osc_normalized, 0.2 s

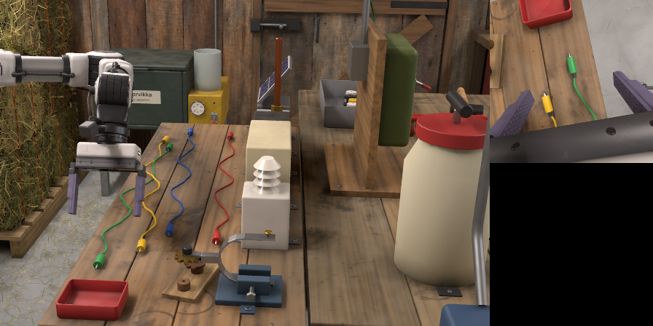R 646 -289 89, -2 -50 -86, -100 4 0, 110. Camera 917 -1412 605, -1 94 -35, 100 2 1

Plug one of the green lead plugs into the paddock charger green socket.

[-0.005, -0.062, -0.111, 0.000, -0.001, 0.012, -0.27]
